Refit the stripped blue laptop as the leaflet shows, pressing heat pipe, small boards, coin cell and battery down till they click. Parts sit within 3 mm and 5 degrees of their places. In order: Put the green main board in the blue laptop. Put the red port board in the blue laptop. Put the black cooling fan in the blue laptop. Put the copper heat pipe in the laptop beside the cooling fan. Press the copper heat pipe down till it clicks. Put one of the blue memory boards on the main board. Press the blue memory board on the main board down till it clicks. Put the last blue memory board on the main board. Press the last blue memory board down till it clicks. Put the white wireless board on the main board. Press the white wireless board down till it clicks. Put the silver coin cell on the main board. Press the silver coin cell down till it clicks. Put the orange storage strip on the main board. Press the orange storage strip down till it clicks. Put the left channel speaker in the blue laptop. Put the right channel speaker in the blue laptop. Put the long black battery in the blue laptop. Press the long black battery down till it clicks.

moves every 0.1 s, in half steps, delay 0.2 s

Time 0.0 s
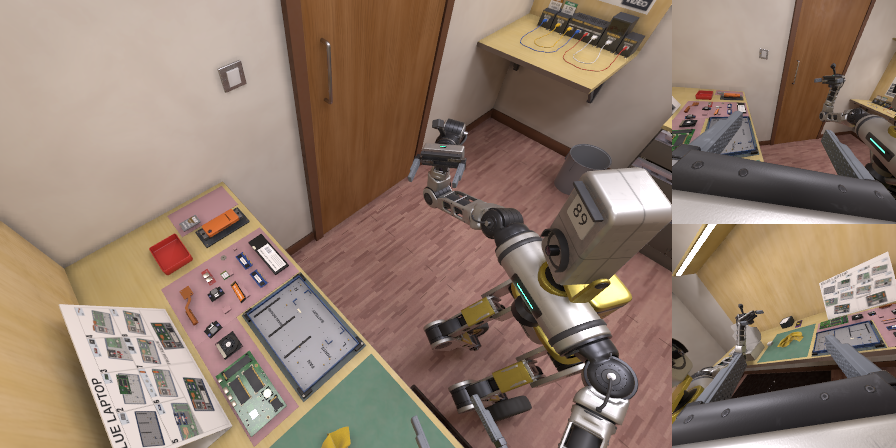C553 R561671413457507410413524543110e587739462 L545675277471507595596503529110e605727236

hold
R500496500 L500496500
R500490500e500490500 L500490500e500490500
R500480500e500480498 L500480500e500480500
R500470500e500470498 L500470500e502470500
R500462500e500462500 L500462500e500462500
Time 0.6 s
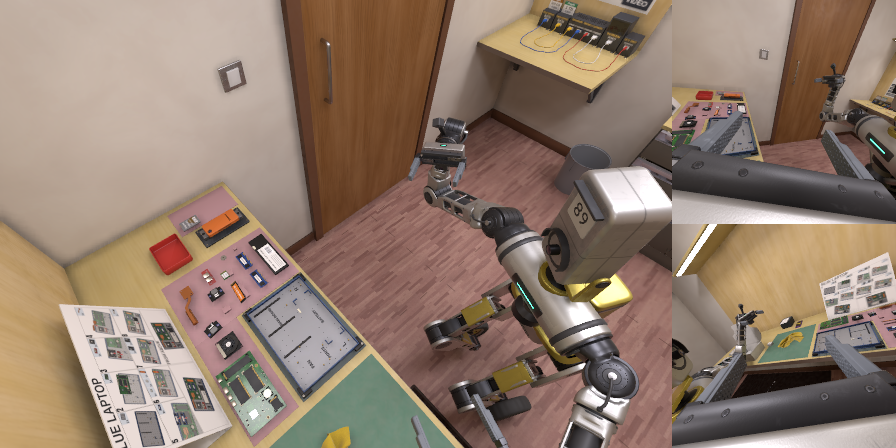C553 R560669413457507410413524543110e587738462 L545673277471507595596503529110e605726236

R500452500e500452504 L500452500e498454500
R500448500e501448506 L500448500e496450500
R500454500e500454502 L500454500e498456500
R500456500e500456500 L500458500e500458500
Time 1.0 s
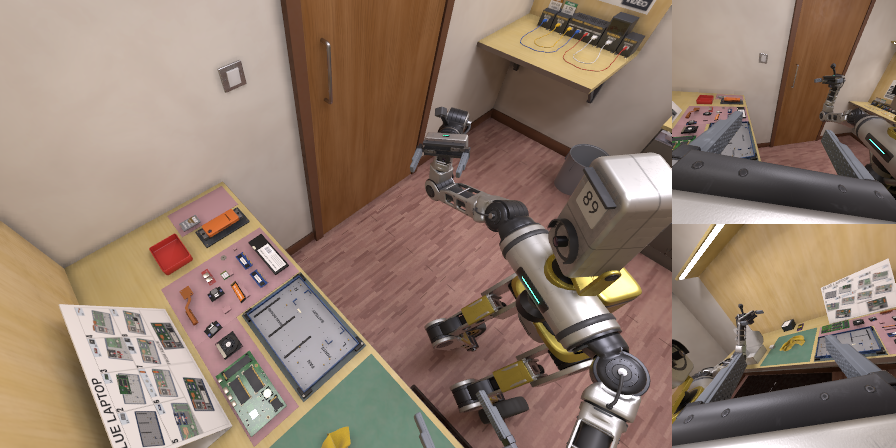C553 R560659413457507410413524543110e587729463 L545663277471507595596503529110e605717236

R500458500e500458500 L500458500e500458500
R500458500e500458500 L500458500e500458500
R500458500e500458500 L500458500e500458500
R500460500e500460498 L500460500e502460500
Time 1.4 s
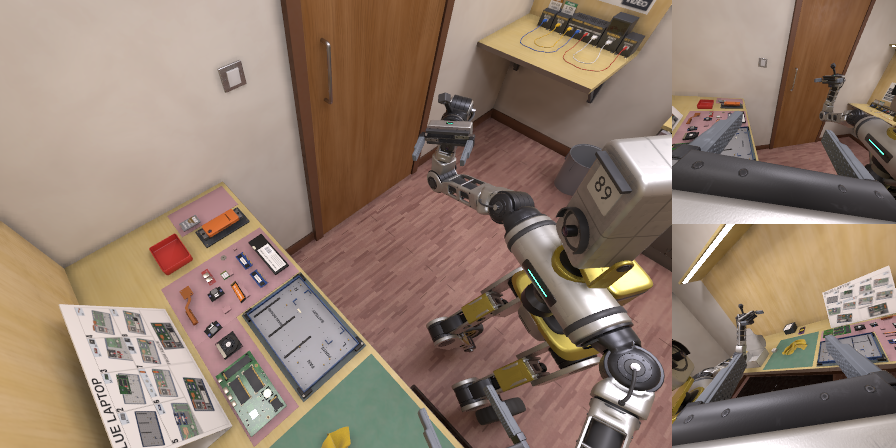C553 R560650413457507410413524543110e587719463 L545654277471507595596503529110e604708236

R500460500e500460498 L500460500e502458500
R500456500e500456500 L500454500e500456500
R500454500e500454502 L500454500e498454500
R500456500e500456500 L500456500e500458500
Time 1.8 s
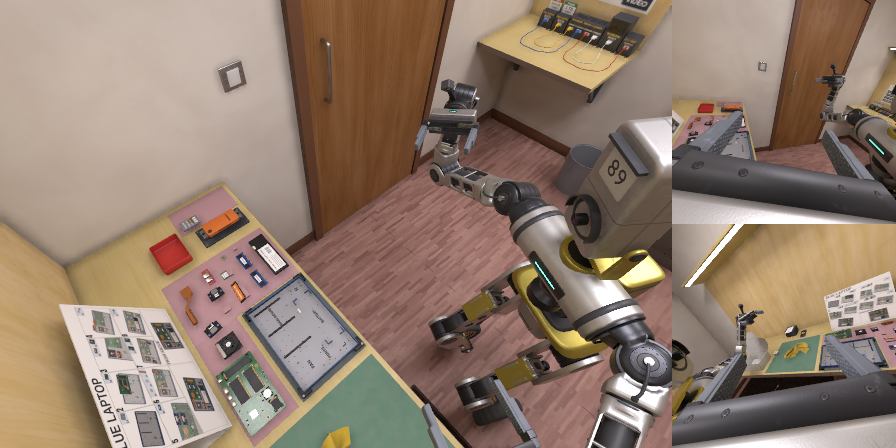C553 R560640413457507410413524543110e587710463 L545644277471507595596503529110e604698236

R500460500e500460498 L500460500e502458500
R500458500e500460498 L500458500e502458500
R500458500e500458500 L500458500e500458500
R500460500e500460500 L500458500e500460500
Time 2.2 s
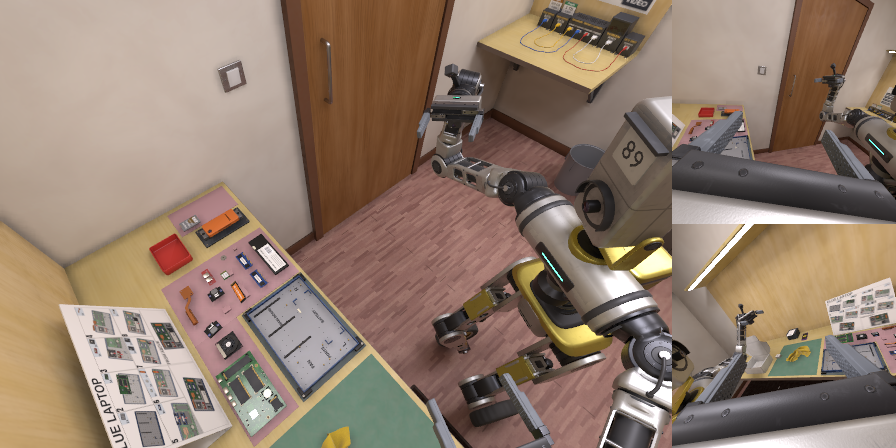C553 R560631413457507410413524543110e587700463 L545635277471507595596503529110e604689236

R500460500e500460500 L500460500e500460500
R500458500e500458500 L500458500e500458500
R500460500e500462498 L500462500e502460500
R500470500e499470494 L500470500e504466500
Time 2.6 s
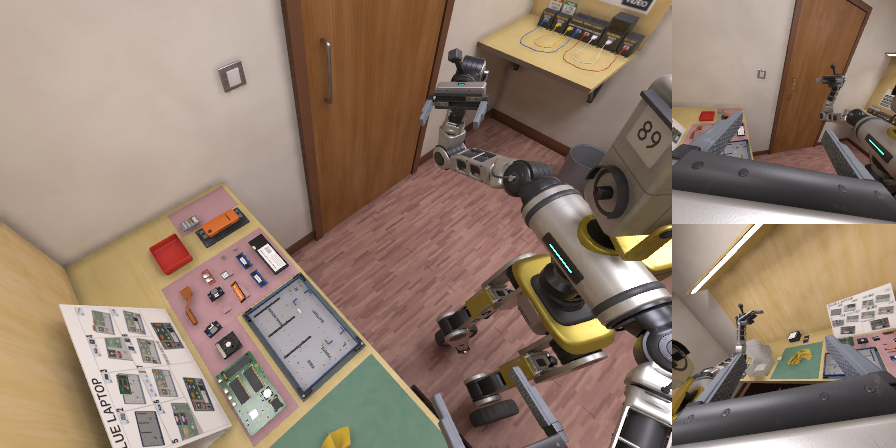C553 R560621413457507410413524543110e587691463 L545625277471507595596503529110e604679236

R500480500e499480494 L500480500e504478500
R500490500e500490498 L500490500
hold
hold
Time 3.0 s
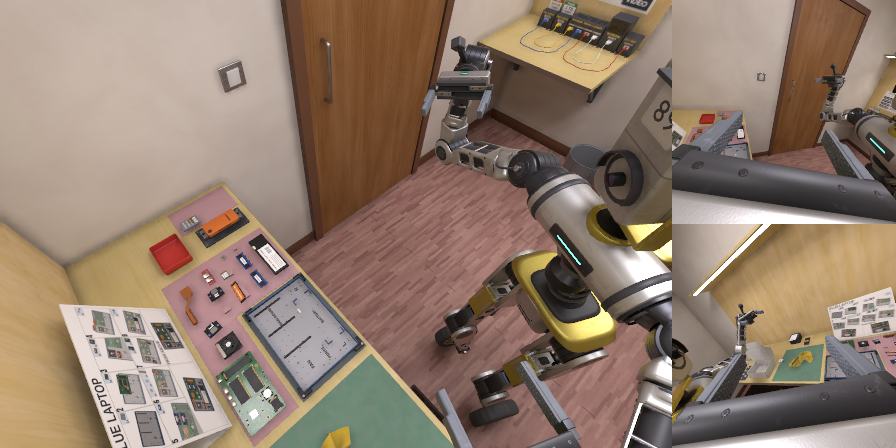C553 R561616413457507410413524543110e587684462 L545620277471507595596503529110e605672236

hold
hold
B500500496
B500500487
B500500474
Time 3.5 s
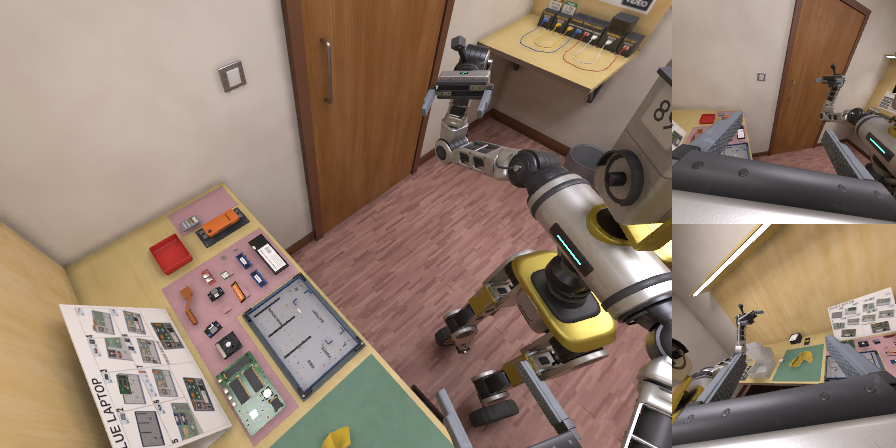C553 R561616413457507410413524543110e587684462 L545620277471507595596503529110e605672236

B500500462
R500500502 B500500452
L498498502 B500500443
R502500502 B500500435
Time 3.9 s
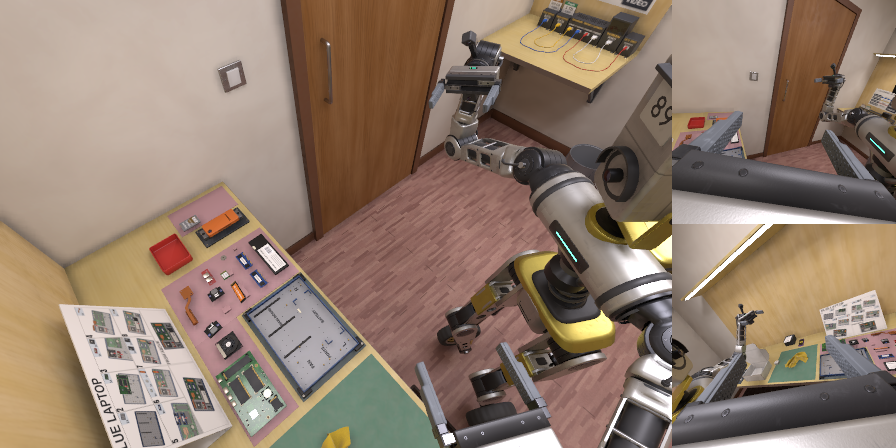C553 R566616420449507414417524551110e595684466 L538620286480507598598503520110e597672239

L500500502 B500500429
L500500502 B500500426
B500500424
B500500424
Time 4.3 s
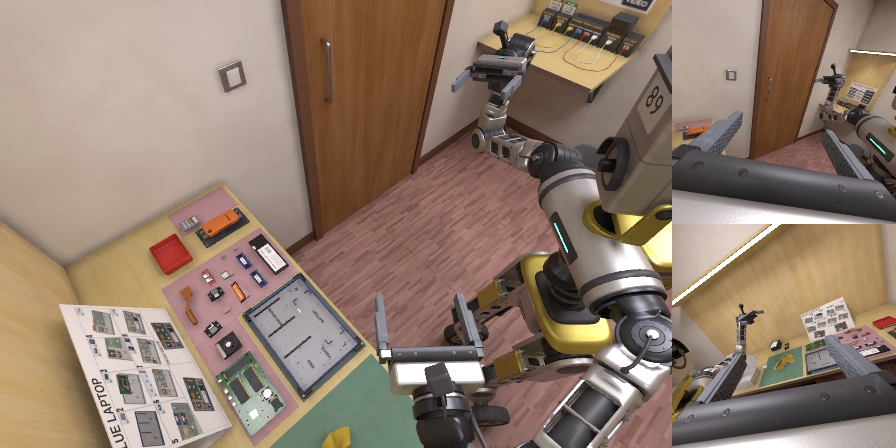C553 R582616434433507426429524567110e618684473 L527620309500507600600503500110e575672250

B500500427
B500500432
B500500438
B500500445
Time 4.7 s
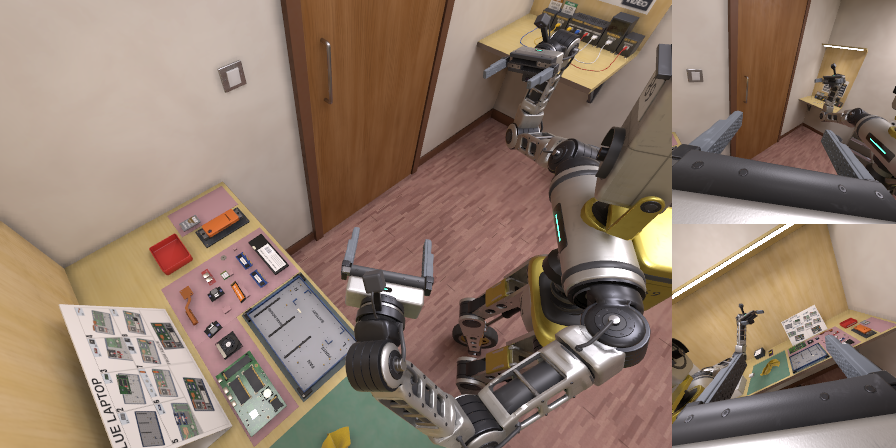C553 R602616446418507443446524581110e647684475 L521619337523507597597503477110e554672268

B500500455
L500500498 B500500466
R498498498 B500500478
L500500496 B500500490
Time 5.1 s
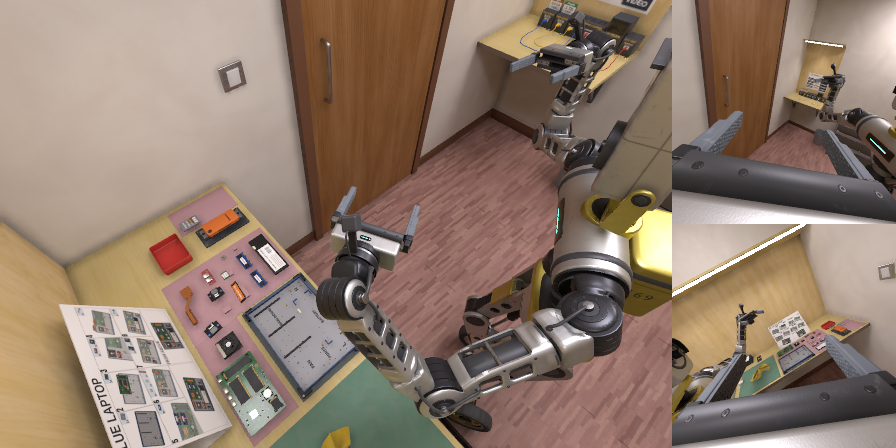C553 R618616451410507457460524588110e668684473 L520619356538507592592503462110e541672285

R498500500 B504500498
R498500500 B512500501
B522500500
B532500500
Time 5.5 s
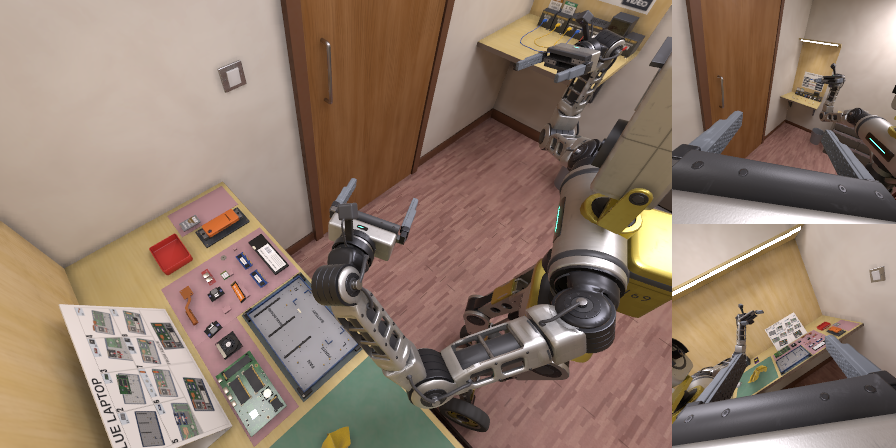C553 R620615452409507460462524589110e672684472 L519619359540507591591504460110e538672289

B541500500
B549500500
B556500500
B561500500
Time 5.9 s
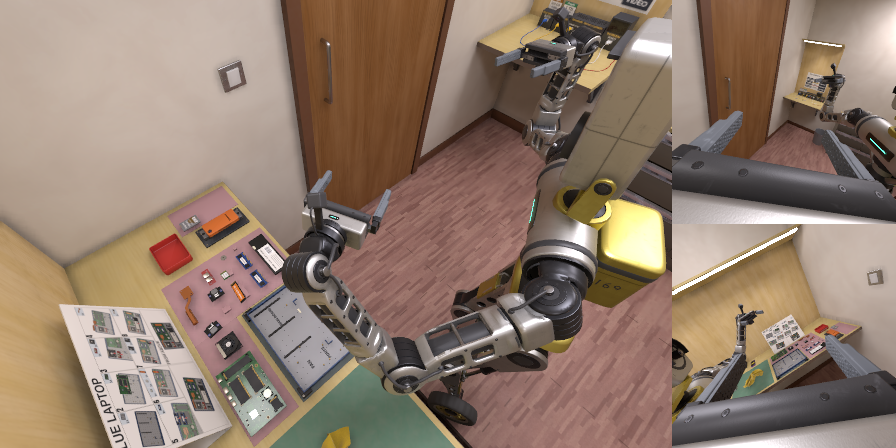C553 R606615459409507460462524589110e660684478 L506619366540507591591504460110e526672295

B564500500
B566500500
B567500500
B566500500
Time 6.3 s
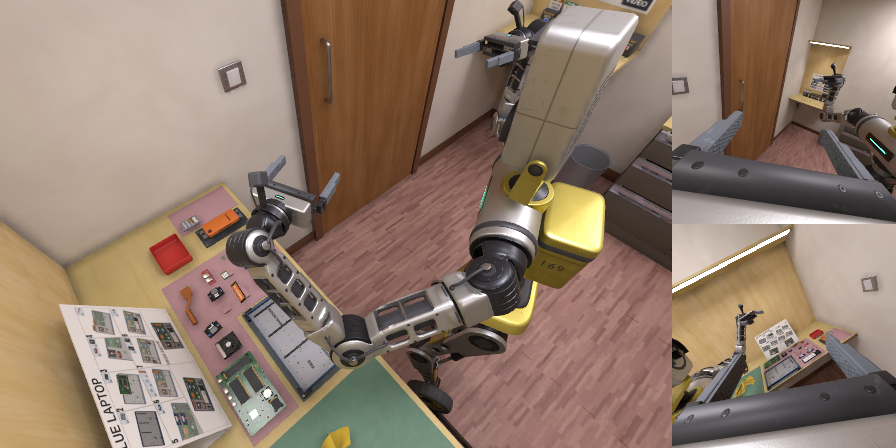C553 R581615471409507459462524589110e637684489 L481619378540507591591503460110e503672306

B564500500
B560500500
B555500500
B548500500
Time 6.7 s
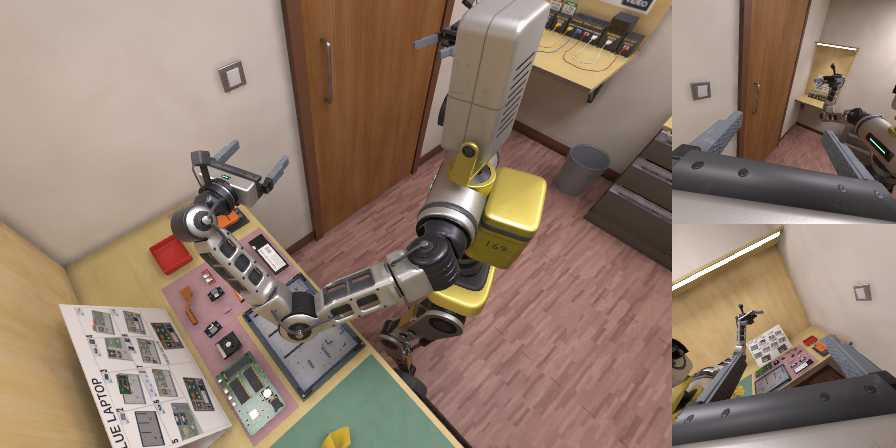C553 R555615484409507459462524589110e611684502 L455620391540507591591503460110e476672319

B541500500
B532500500
B523500500
B513500500
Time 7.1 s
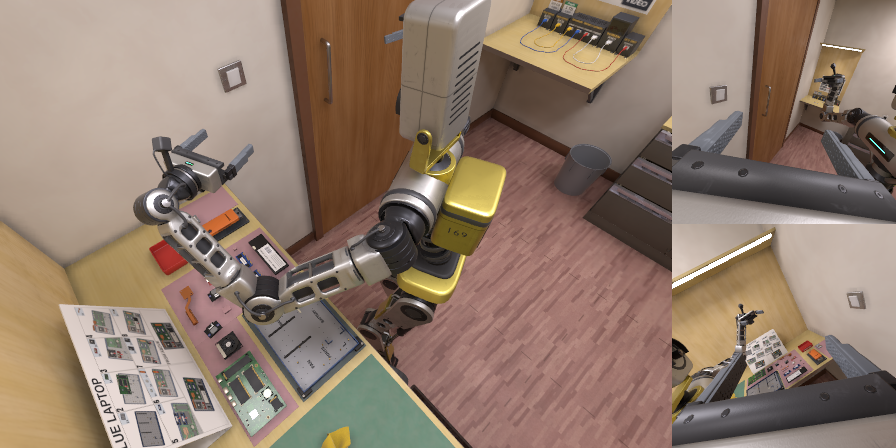C553 R536616493409507459462524589110e591684512 L436620400540507591591503460110e457672329

B504500501
B500500506
B499500513
B500500521
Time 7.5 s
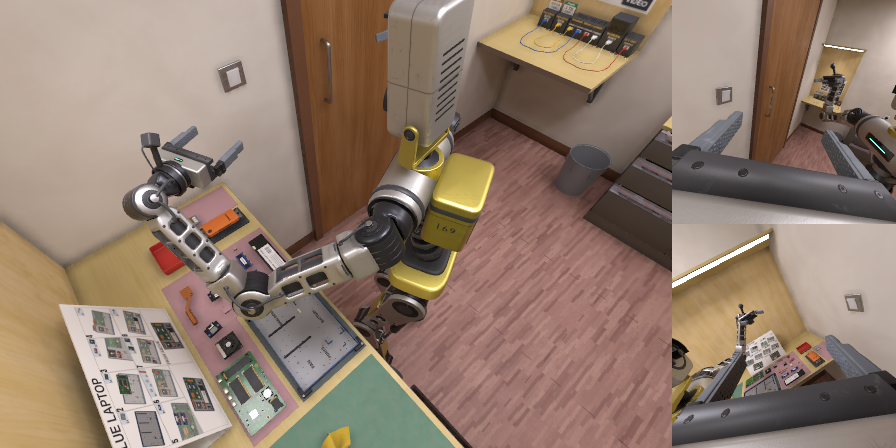C553 R532616495409507459462524589110e585684515 L432620402540507591592503460110e451672332

L498502498 B501500528
R498500498 B501500535
L500500498 B500500542
B500500548
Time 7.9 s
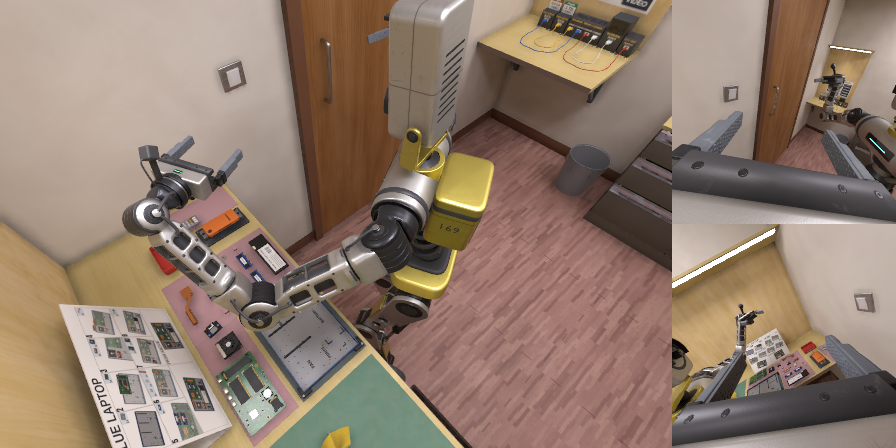C553 R525615493412507453456524586110e578684516 L432620393533507594594503467110e455672325

B500500554
B500500560
B500500565
L502500498 B500500569
